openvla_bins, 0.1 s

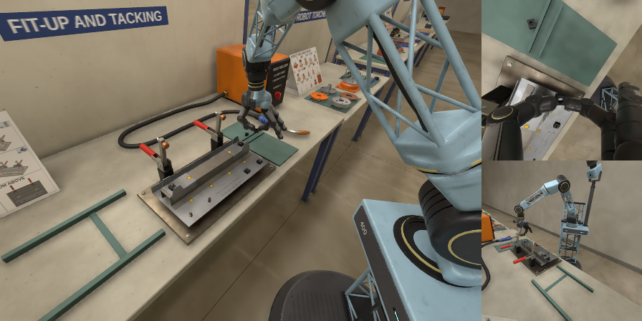R 69 -129 917, 7 78 62, 96 11 -24, 11, tips 0 -20 158, 30 108 170, 0 14 160, -30 100 175. Base. Camera 1433, 5 -77 -64

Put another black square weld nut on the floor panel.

118 138 114 128 116 118 0 128 128 128 128 128 128 128 128 128 128 128 128 128 128 128
